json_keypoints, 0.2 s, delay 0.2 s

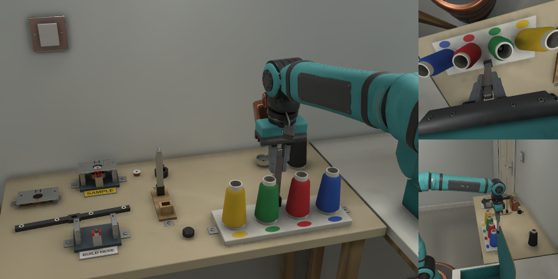R 573 -111 128, 0 0 -100, 31 95 0, 17. Camera -184 581 734, 74 -48 -47, -54 -84 1
{"arm": {"points": [573.6, -111.3, 247.9, 567.7, -128.8, 127.9, 579.1, -93.5, 127.9]}}

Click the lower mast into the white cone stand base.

{"arm": {"points": [573.6, -111.1, 250.9, 564.1, -139.3, 130.9, 582.4, -82.6, 130.9]}}
